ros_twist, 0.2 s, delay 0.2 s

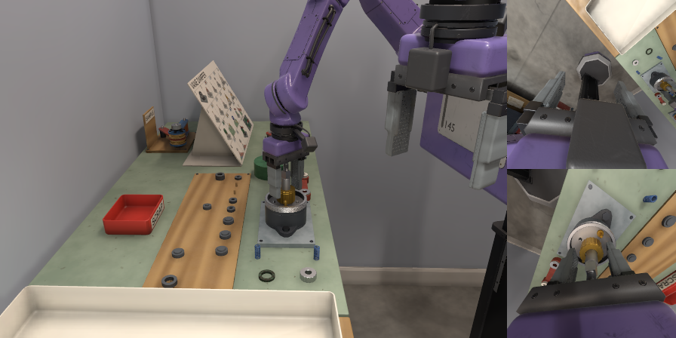R 442 -153 90, 0 0 -100, 87 50 0, 54. L 374 282 333, 0 0 -100, 38 -92 0, 94. Base. Camera 616 648 500, -11 -91 -41, -99 14 -3

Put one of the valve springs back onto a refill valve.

right_twist: {linear: {x: 0.003, y: 0.001, z: 0.184}, angular: {x: 0.00, y: 0.00, z: 0.00}}
right_gripper: {position: 0.054}
left_twist: {linear: {x: 0.000, y: 0.000, z: 0.000}, angular: {x: 0.00, y: 0.00, z: 0.00}}
left_gripper: {position: 0.094}
cmd_vel: {linear: {x: 0.000, y: 0.000}, angular: {z: 0.00}}
